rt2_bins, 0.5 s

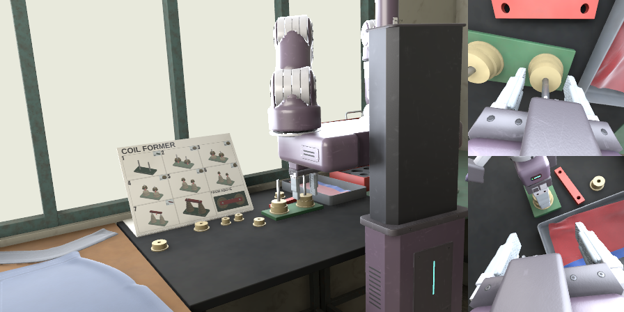R 338 -165 148, 6 68 -73, 99 -11 -2, 93. L 346 -21 56, 0 -1 -100, 8 -100 1, 65. Base. Camera -832 747 460, 90 -39 -18, -41 -91 -7

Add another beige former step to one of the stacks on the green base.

0 128 128 128 128 128 128 4 128 128 131 128 128 128 79 128 128 128
